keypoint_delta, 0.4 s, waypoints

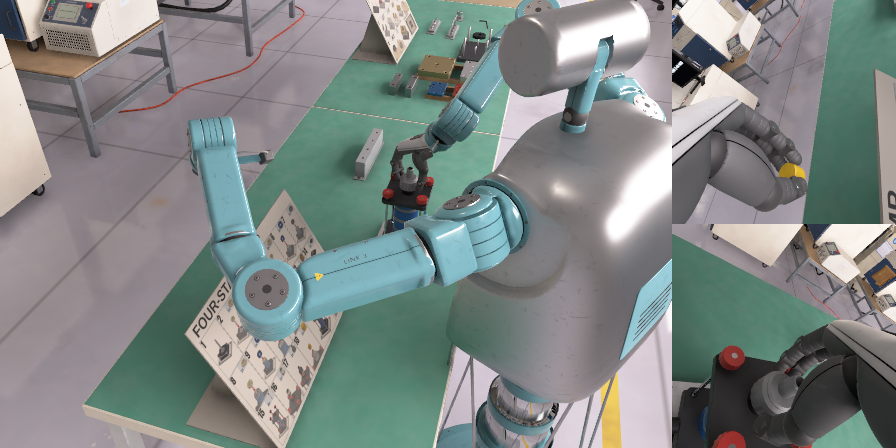R 175 781 1167, 1 100 0, -62 0 79, 46, tips 15 16 124, 24 77 125, 6 77 126. L -215 666 916, 0 100 0, 38 0 -92, 13, tips 15 -31 124, 24 -57 125, 6 -61 125. Base. Camera 1783, 0 62 79, 100 0 0

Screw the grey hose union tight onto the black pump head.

R500499501528501545469501455t500500500i500500500m501500500 L500499501495501511504501488t499488497i500503499m500509496 B500500500
